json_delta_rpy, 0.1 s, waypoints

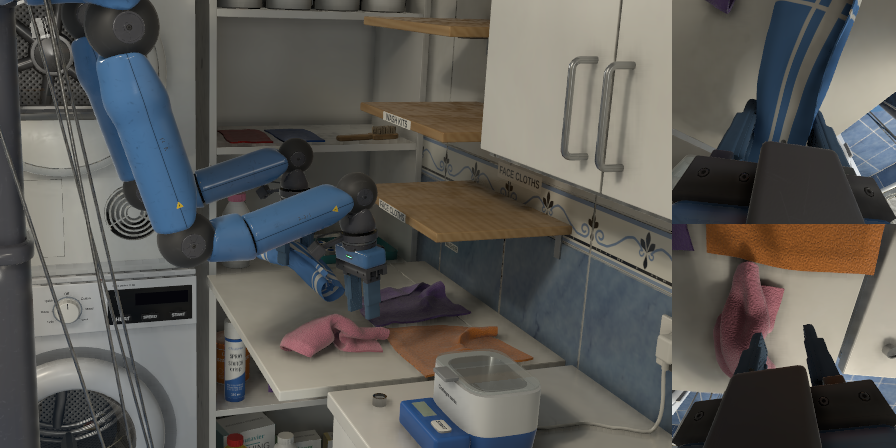R 517 -192 97, 11 0 -99, 25 -97 2, 44. L 492 145 103, 2 0 -100, -91 -42 -2, 58. Base. Camera -122 -1687 677, 35 90 -25, 94 -35 3

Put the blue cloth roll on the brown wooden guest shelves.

{"right": {"position": {"x": 0.4, "y": 0.8, "z": 0.3}}, "left": {"position": {"x": 2.0, "y": -2.1, "z": 2.9}, "rotation": {"roll": 0.3, "pitch": -0.3, "yaw": -8.5}, "grip": 0.59}}
